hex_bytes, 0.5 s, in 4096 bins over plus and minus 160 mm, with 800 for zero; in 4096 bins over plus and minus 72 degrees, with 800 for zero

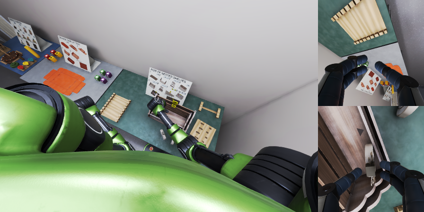R 15 873 362, -1 100 -1, -71 -2 -70, 34, tips 0 -26 146, 12 25 147, -12 25 147. L -500 704 325, -19 84 51, -86 11 -50, 14, tips 0 16 145, 12 -16 147, -12 -15 147. Base. Camera 1021, 0 91 42, 100 0 0

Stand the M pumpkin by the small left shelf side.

7FD7FC80C7FC8067FDCD58008377FE8007BE8018007C1800800800800800800800E27800800800800800800800800800800800800
